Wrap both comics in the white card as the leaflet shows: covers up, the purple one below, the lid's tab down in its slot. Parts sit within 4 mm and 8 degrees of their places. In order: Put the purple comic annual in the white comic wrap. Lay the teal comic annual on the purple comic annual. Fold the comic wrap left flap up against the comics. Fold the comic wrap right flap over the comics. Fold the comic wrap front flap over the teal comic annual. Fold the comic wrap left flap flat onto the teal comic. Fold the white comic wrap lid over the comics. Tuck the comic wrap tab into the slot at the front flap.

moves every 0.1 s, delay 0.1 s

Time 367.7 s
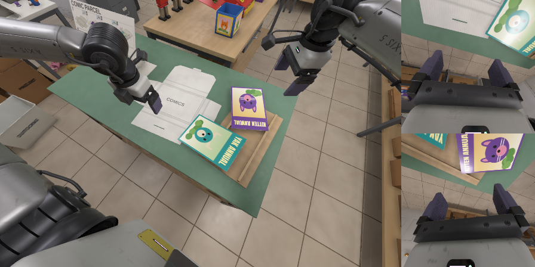C564 R564575330498600502497498600094e585534250 L453590318504600502593497463094e374528298

hold
B500505504
B500518515
B500534529
B500546540
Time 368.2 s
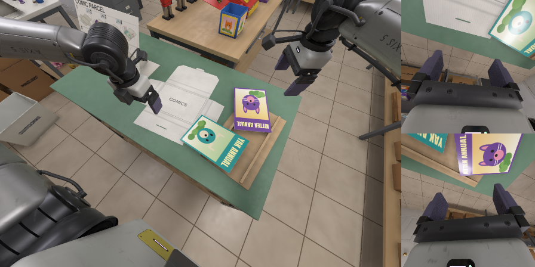C564 R564575329499600502497498600094e584534250 L454590318504600502593497464094e373527299

B501552545
B503549542
B504538533
B502522520
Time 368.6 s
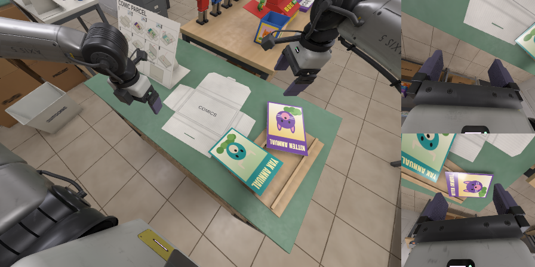C564 R564575330498600502497498600094e585534249 L453590318504600502593497463094e374528298

hold
hold
hold
hold
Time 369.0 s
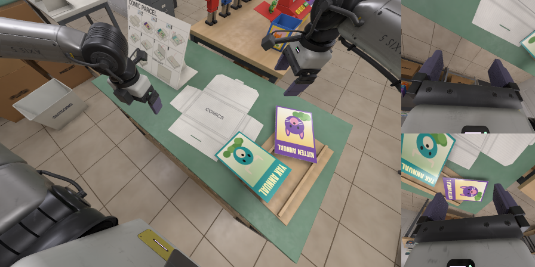C564 R564575329499600502497498600094e585534250 L454590318504600502593497463094e373528298

hold
hold
hold
hold
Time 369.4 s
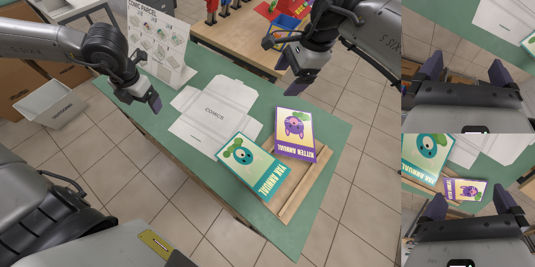C564 R564575330498600502497498600094e585534250 L453590318504600502593497463094e374528298

hold
hold
R500499500 L500499500
R500493500e500493500 L500494500e500493500
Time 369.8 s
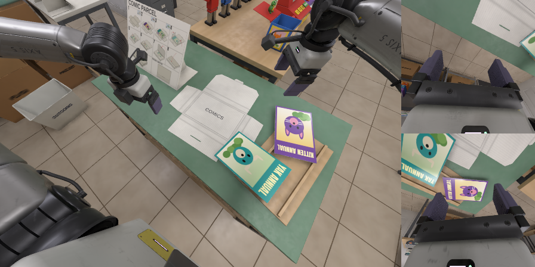C564 R564575330498600502497498600094e585534250 L453590318504600502593497463094e374528298

R500486500e500485500 L500486500e500485500
R500479500e500479500 L500478500e500479500
R500474500e499477500 L500474500e500477499
R500472500e499476500 L500473500e500477499
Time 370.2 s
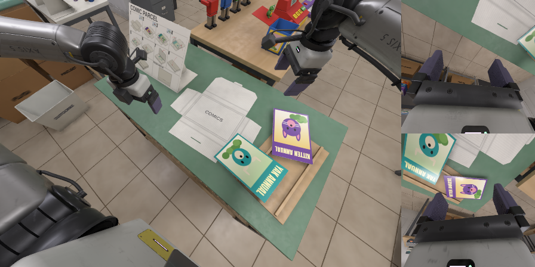C564 R564574329498600502497498600094e585533250 L453589318504600502593497463094e374527298

R500475500e499477500 L500476500e500477500
R500479500e500479500 L500479500e500478500
R500480500e500479500 L500480500e500479500
R500480500e500480500 L500480500e500480500
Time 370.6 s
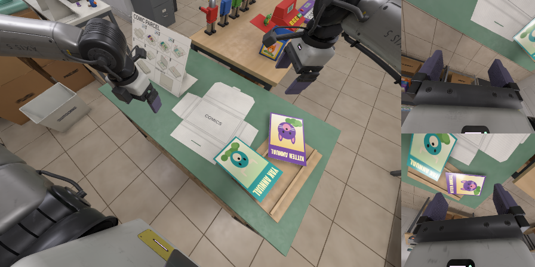C564 R564574329498600502497498600094e585533250 L453588318504600502593497463094e374527298

R500480501e500480500 L500480500e500480500
R500481501e500480500 L500481500e500480501
R500485500e501481500 L500484500e501480502
R500491500e502487500 L500491500e501487502
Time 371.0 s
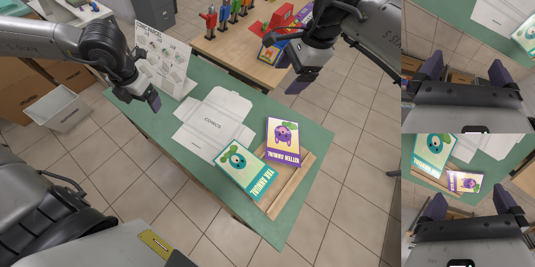C564 R564574330498600502497498600094e585533250 L453589318504600502593497463094e374527298

hold
R500500499
hold
hold
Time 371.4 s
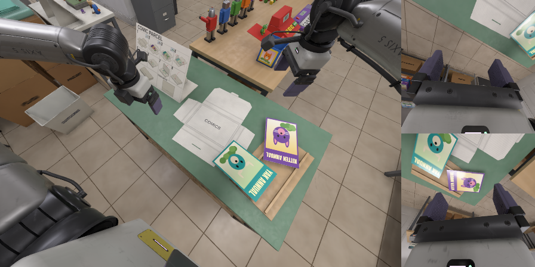C564 R564576330498600502497498600094e585534250 L453590318504600502593497463094e374528298

hold
hold
L498500502500499500500
L496501504500497499500
L493502506500495498500
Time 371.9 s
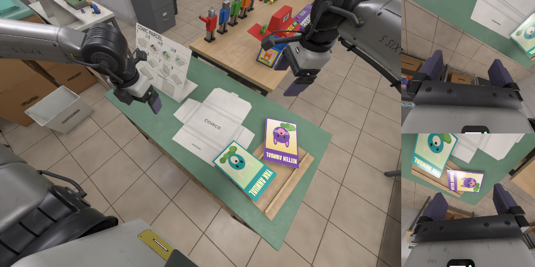C564 R564575330498600502497498600094e585534250 L452591319504600502594497465094e373529298

L490504508501494498500e489509494
L488505510501492498500e488511493
L487507511500491497500e485516493
L485510512500490496500e483521493
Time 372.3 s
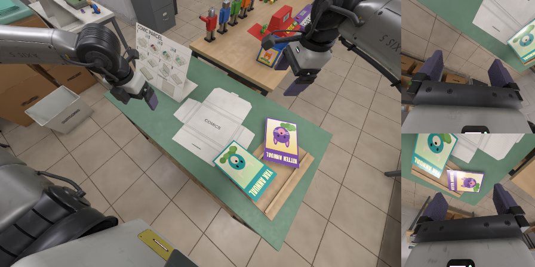C564 R564575330498600502497498600094e585534250 L448592323508600503597493476094e367534295

L484513513500489495500e482525492
L484516513499488495500e482529492
L486520513499487495500e486534495
L489523512498488495500e487536496
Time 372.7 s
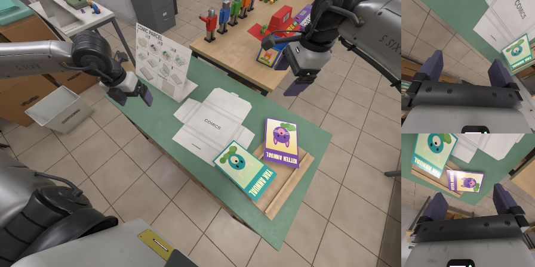C564 R564575330498600502497498600094e585534250 L441599328515599504599485494094e360547292

L493527511497488495500e489542498
L498531509497489495500e494546501
L505533507496491495500
L512535507496492495500e505547508
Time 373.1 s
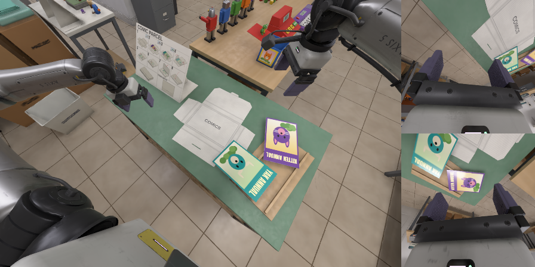C564 R564575330498600502497498600094e585534250 L440612333522597502597478510094e358568293

L519537505496493495500e511542510
L528537504496495495500e518543515
L537537500496497496500e526545519
L544532499497499498500e531540522
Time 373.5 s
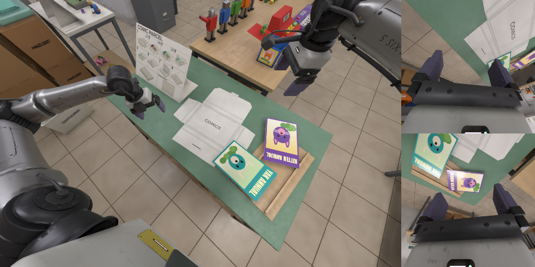C564 R564575329498600502497498600094e585534250 L451628334529596497594472519094e365586299

L549528497498502499500e537534525
L553525495500503500500e541528526
L556521492501504501500e546522527
L557516491503506502500e550515528
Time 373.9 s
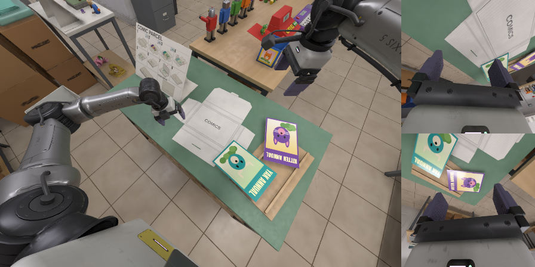C564 R564575330498600502497498600094e585534250 L474639332529596495595473516094e383599310

L557512490505507503500e552509527
L554508490507508504500e553502525
L551505489509508504500e553495523
L548502490510508505500e552491521
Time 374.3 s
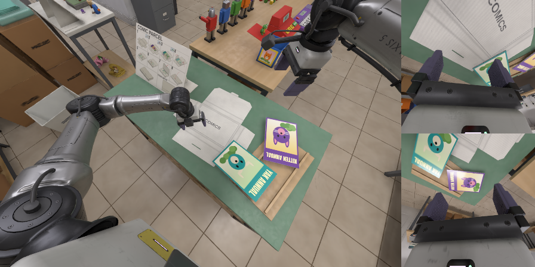C564 R564575330498600502497498600094e585534250 L497643328523597501597477502094e405601321

L543500491511508505500e550485519
L538498493512507505500e547481516
L534497495513506504500e544480512
L530496497513506504500e541479509
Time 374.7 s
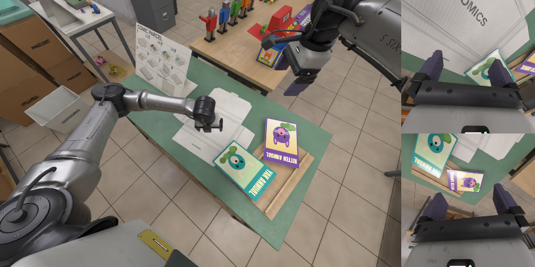C564 R564575330498600502497498600094e585534250 L515643325516597517598486488094e426593328

L526495498513506504500e537477507
L521494500512505504500e532477505
L518494501511505503500e527479503
L515495501510504503500e525483501
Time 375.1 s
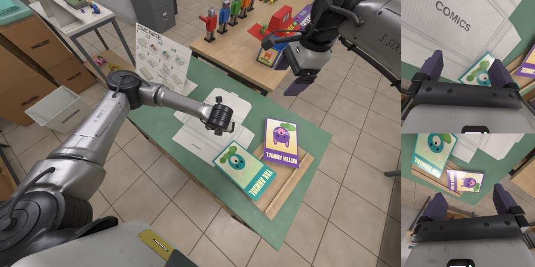C564 R564575330498600502497498600094e585534250 L524641324513594533597494478094e441584330

L512495502509503502500e520487500
L509495502507502501500e514488500
L506497501505502501500e510490500
L503498501504501501500e507493500
